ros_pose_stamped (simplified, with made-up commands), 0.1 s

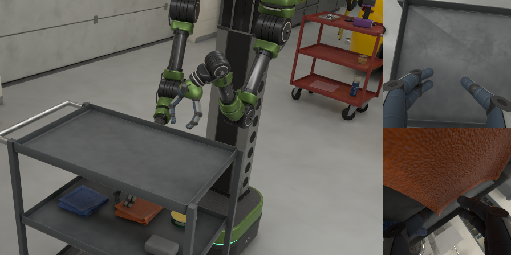R 662 -60 549, 71 33 -62, 0 88 47, 36, tips 0 -27 146, 12 26 147, -12 26 147. L 610 159 974, 42 5 -90, 13 -99 0, 46, tips 0 32 146, 12 -31 147, -12 -31 147. Camera 1776 926 1637, -76 -47 -44, -56 82 8
right_pose: {position: {x: 0.6624, y: -0.0602, z: 0.5495}, orientation: {x: 0.091, y: 0.896, z: 0.225, w: 0.372}}
right_gripper: {position: 0.0358}
right_thumb: {thumb_x: 0.0000, thumb_y: -0.0272, thumb_z: 0.1456}
right_index: {index_x: 0.0115, index_y: 0.0256, index_z: 0.1468}
right_middle: {middle_x: -0.0115, middle_y: 0.0256, middle_z: 0.1468}
left_pose: {position: {x: 0.6099, y: 0.1594, z: 0.9741}, orientation: {x: -0.974, y: -0.064, z: -0.218, w: 0.014}}
left_gripper: {position: 0.0461}
left_thumb: {thumb_x: 0.0000, thumb_y: 0.0320, thumb_z: 0.1458}
left_index: {index_x: 0.0115, index_y: -0.0313, index_z: 0.1469}
left_middle: {middle_x: -0.0115, middle_y: -0.0311, middle_z: 0.1471}

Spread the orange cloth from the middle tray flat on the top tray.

right_pose: {position: {x: 0.6622, y: -0.0575, z: 0.5565}, orientation: {x: 0.091, y: 0.896, z: 0.225, w: 0.372}}
right_gripper: {position: 0.0362}
right_thumb: {thumb_x: 0.0000, thumb_y: -0.0270, thumb_z: 0.1462}
right_index: {index_x: 0.0115, index_y: 0.0260, index_z: 0.1469}
right_middle: {middle_x: -0.0115, middle_y: 0.0260, middle_z: 0.1469}
left_pose: {position: {x: 0.6098, y: 0.1592, z: 0.9742}, orientation: {x: -0.974, y: -0.064, z: -0.218, w: 0.014}}
left_gripper: {position: 0.0421}
left_thumb: {thumb_x: 0.0000, thumb_y: 0.0273, thumb_z: 0.1453}
left_index: {index_x: 0.0115, index_y: -0.0282, index_z: 0.1464}
left_middle: {middle_x: -0.0115, middle_y: -0.0294, middle_z: 0.1466}
